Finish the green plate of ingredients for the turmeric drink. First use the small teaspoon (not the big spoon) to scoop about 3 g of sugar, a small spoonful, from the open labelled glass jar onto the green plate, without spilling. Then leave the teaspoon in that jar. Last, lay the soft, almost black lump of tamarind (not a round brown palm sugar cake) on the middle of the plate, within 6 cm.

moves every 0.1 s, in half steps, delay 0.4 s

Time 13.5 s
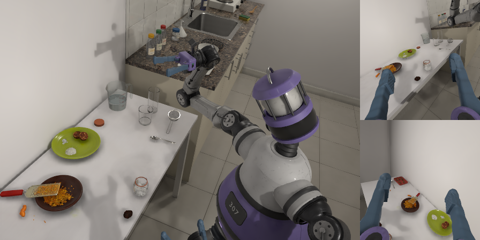C537 R498630497412507452453508588100e536697558 L527692373460507592592497540100e614733310

hold
R500496500 L500496500
R500486500e500486500 L500484500e500486500
R500472500e499472498 L500470500e500470500
R500460500e500458500 L500460500e500460500
R500450500e506448506 L500452500e497456497
R500452500e504452505 L500454500e497458499
R502460499e500460500 L500460500e500460500
R500460500e500460500 L500460500e500460500
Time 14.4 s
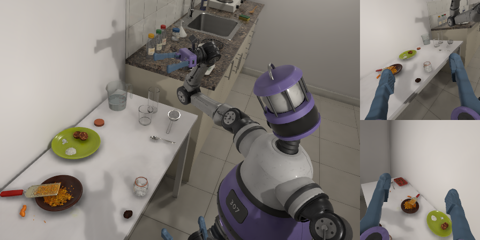C537 R498625498412507452453508588100e536694558 L527687373460507592592497540100e614729310

R500460500e500460500 L500460500e500460500
R500462500e497464499 L500462500e500460500
R500462500e499464498 L500462500e500462500
R500462500e500462500 L500462500e500462500
R500462500e500462500 L500462500e500462500
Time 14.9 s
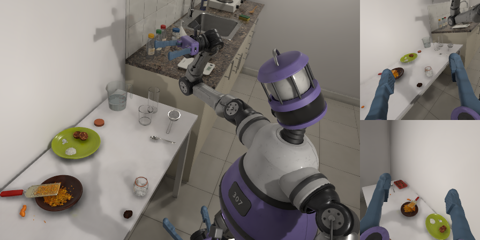C537 R498612497412507452453508588100e537681559 L527674373460507592592497540100e613717310

R500464500e499464498 L500464500e501462502
R500470500e494474494 L500470500e505464503
R500484500e493488492 L500484500e505476503
hold
hold
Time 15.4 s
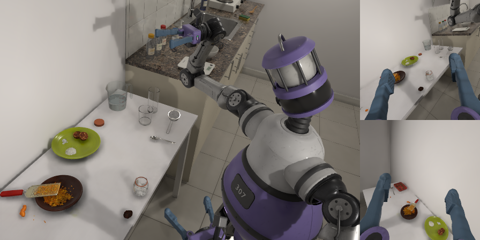C537 R498601497412507452453508588100e537670559 L527664373460507592592497540100e613707310

hold
hold
hold
R491508499499498498494
R480520496497496499488
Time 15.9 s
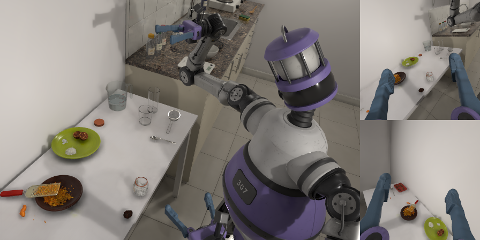C537 R498599497412507452453508588100e536666558 L527661373460507592592497540100e614701310

R466536492497494497500
R453550492494494496483
R445566493494494496500
R441578494494494494494
R443584500491494492500
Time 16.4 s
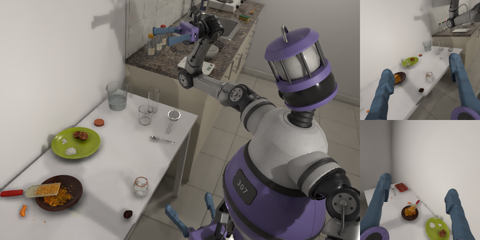C537 R495602497414507450451509587092e535669557 L527661373460507592592497540100e614701310

R447588505491498492495
R454590509494502494500
R462594512496504493495
R468596519495506491500
R473598521495508491496
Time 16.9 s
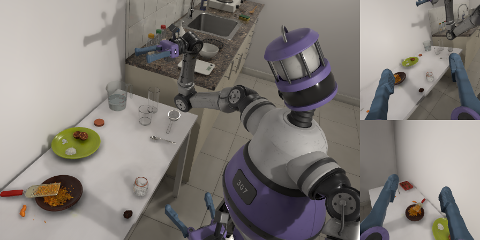C537 R480622496417509444446518582072e533693543 L527661373460507592592497540100e614701310

R481598525497510491500
R488600527499512490495
R495598531499512492500
R500598534501514491496
R507598535503514489500e572534464
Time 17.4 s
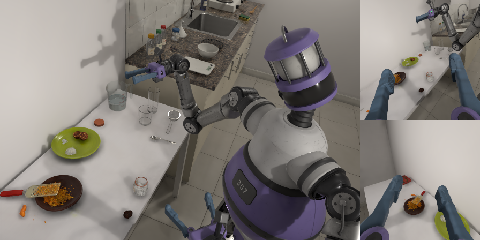C537 R471649500415512448452526584062e546715530 L527661373460507592592497540100e614701310

R512598536503514489496e572528464
R519596538505516490500e575522467
R526594540507516489496e577516471
R533590542507516489500e575510471
R537588543508516487496e573506472
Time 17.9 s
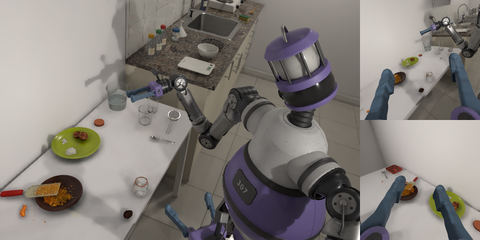C537 R471677509411520459465530589050e567727520 L527661373460507592592497540100e614701310

R542586543508514487500
R546582544511514488497
R553580546511516488500
R559576546512516486496
R563572545514514485500
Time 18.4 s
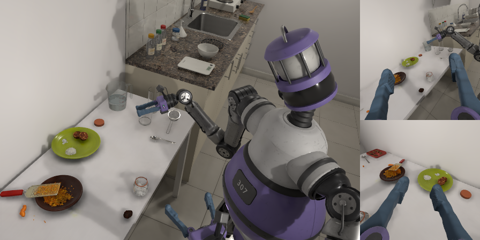C537 R479702521409532474482526595041e588732511 L527661373460507592592497540100e614702310

R561564543513514487500e569478486
R538538525508508491500e558474517
Re542472545
R500500500500500500500e533470555
Re531468555
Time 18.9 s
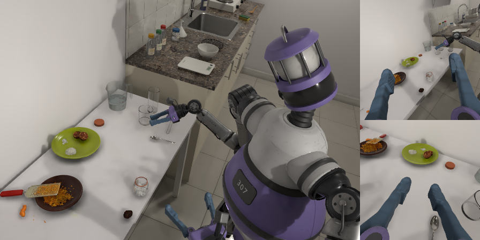C537 R495724533411545491499516599034e609729504 L527661373460507592592497540100e614701310

R515512508503502497496e536468539
R547536527510508491500e549470503
R566552539513512487500e556472477
R566554539513512487500e548474474
R551556534511510490500e537476486
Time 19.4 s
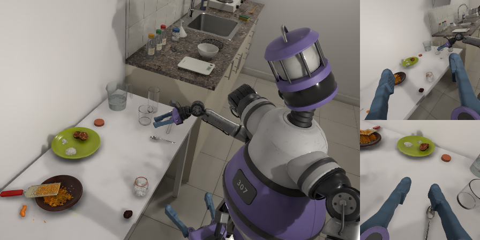C537 R499727536412547495502514599034e621721514 L527661374460507592592497540100e614701310

R530560526510506492500e518486496
R508560518506504494500
R490554509
R485544505
R488530502
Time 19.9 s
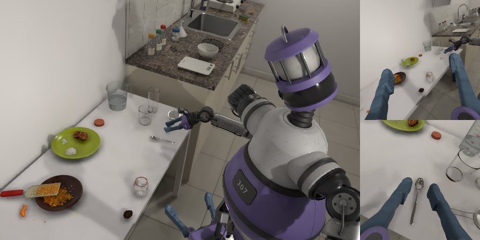C537 R514742545417556509512502599030e634713512 L527661373460507592592497540100e614702310

R494516500
R496506499
hold
hold
hold
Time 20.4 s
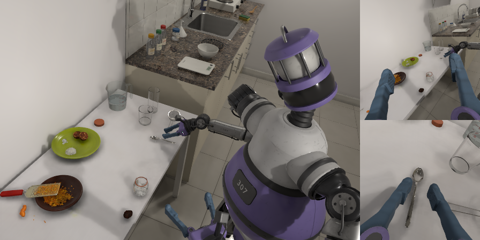C537 R512754547419557511513500599030e631715512 L527661374460507592592497540100e614701310

R502502499
R502506499
R503510497500502500497
R503510497e503498501
R501510497e505494509
R502510499
R504510499
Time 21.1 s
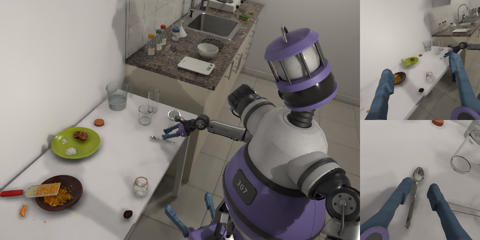C537 R511755547419557511513500599030e630716511 L527661373460507592592497540100e614701310

R503510497
R501510497
R501510497
R502510499
R500510500
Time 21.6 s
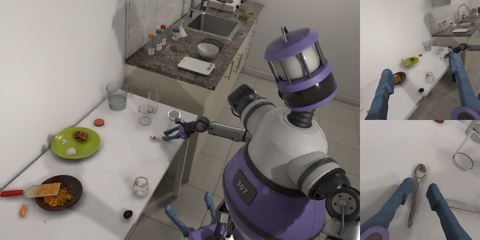C537 R512758547419557511514500599027e631715512 L527661374460507592592497540100e614701310

R500510500
R500510500
R500510500
R500510500
R500512500
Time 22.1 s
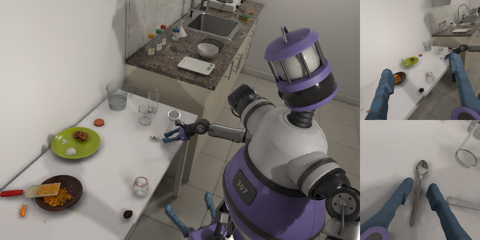C537 R512760546419557511514500599027e631715511 L527661373460507592592497540100e614702310

R500514500
R500502500500500500500
R500502500499500498500
hold
hold
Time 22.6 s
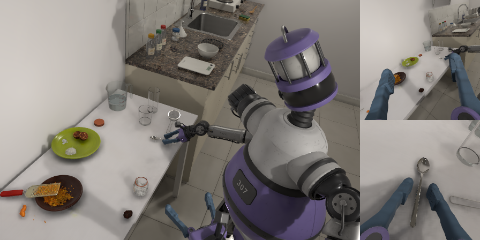C537 R512762546418557511514500599027e631715512 L527661373460507592592497540100e614701310

hold
hold
R500502500500500500490
R500502500501500497490
R500502500501500497490
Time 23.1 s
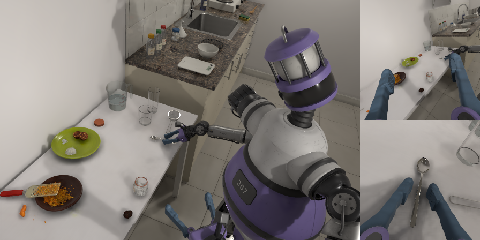C537 R512762546418557511514500599027e631715512 L527661373460507592592497540100e614702310

R501500502500500500483
hold
R498500501
hold
hold
R500490500
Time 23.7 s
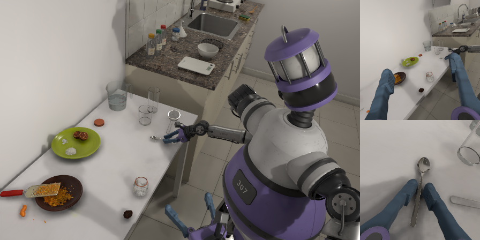C537 R513763546419558511514500599006e631715511 L527661373460507592592497540100e614702310

R499478498
R498466492502496499500
R495458485503490497500
R491458473506482494500
R487462460508476491500
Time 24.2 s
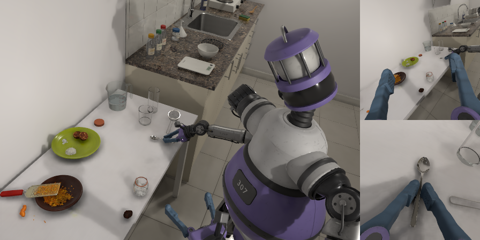C537 R512762546419557511514500599005e631715511 L527661374460507592592497540100e614702310

R484466453510470491500
R484466451510468491500
R484468451509468489500
R484468451509468489500
R484468451509468489500
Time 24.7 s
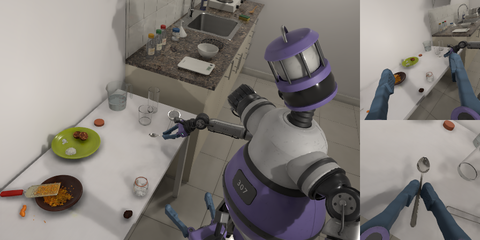C537 R511751540421561504501495600005e631713516 L527661374460507592592497540100e614702310

R484468453509468489500
R484470451510468491500
R484470451510468491500
R484474453509468489500
R486478450509468489500
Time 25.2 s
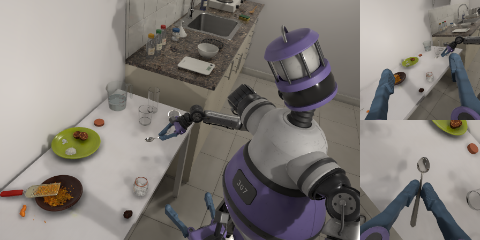C537 R506742526429569487470487595005e625710531 L527661373460507592592497540100e614702310

R486482450509468489500
R484486453509468489500
R484488453509468489500
R486486452510468491500
R486484452510468491500
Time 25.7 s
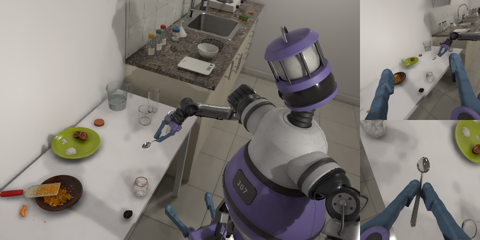C537 R502735513443578474441483579005e610707546 L527661374460507592592497540100e614702310

R486486452509468489500
R484486453509468489500
R486486452509468489500
R486486452509468489500
R486484452509468489500
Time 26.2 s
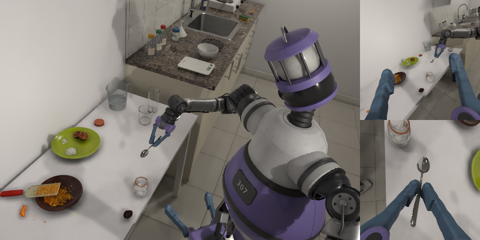C537 R498731499461586467418484555005e587702557 L527661374460507592592497540100e614702310

R487484454510468491500
R487486454510468491500
R486486456507470489500
R486488456509470489500
R489498459512474492500
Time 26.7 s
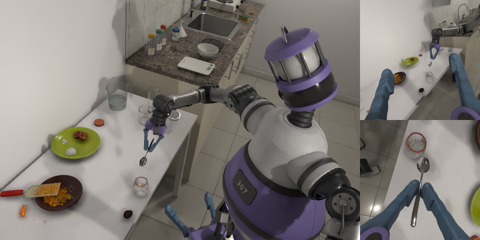C537 R494727486482593467404490526005e559691561 L527661374460507592592497540100e614701310

R491506465513482496500
R496510476514490498500
R500512487511496501500
R501508496
hold
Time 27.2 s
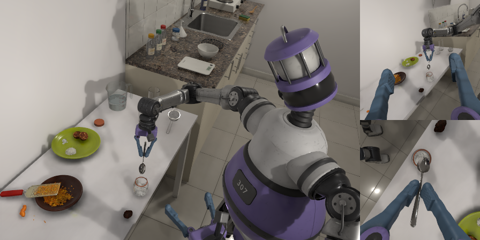C537 R491724474499597475400499497005e538690550 L527661374460507592592497540100e614701310

R500500500500500500500
hold
R500500500502500499500
R499502498508500499500
R500506494515500501500
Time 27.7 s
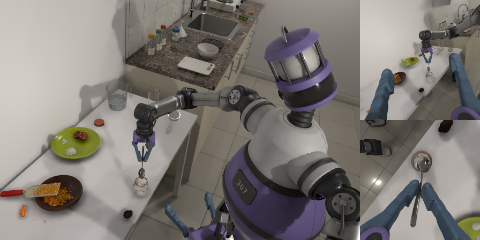C537 R490727471501598482400500493005e534693544 L527661373460507592592497540100e614701310

R501508489526500502500e468500466
R502510487532500502500e456492456
R499512485535500503500e455492452
R500514487535500503500e456490449
R500516487534500501500e460490448
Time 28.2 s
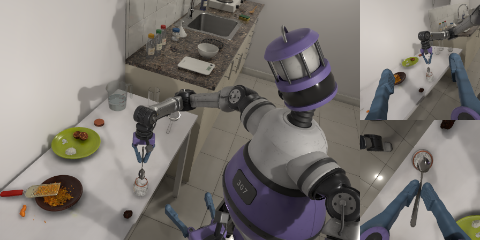C537 R490728470501600491400500492005e532693542 L527661374460507592592497540100e614702310

R502522487534500501500e460484448
R502526487535500503500e458472449
R501530489535500503500e456460449
R502532493532500502500e462466447
R501534496528500501500e474478452
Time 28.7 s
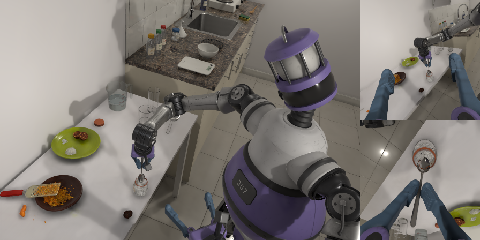C537 R490732466499597525400501493005e520691528 L527661374460507592592497540100e614701310

R501532497515500501500e486488469
R502526499e495494491
R501518497487500498500e499488515
R500512494474500498500e500476534
R501508491468500498500
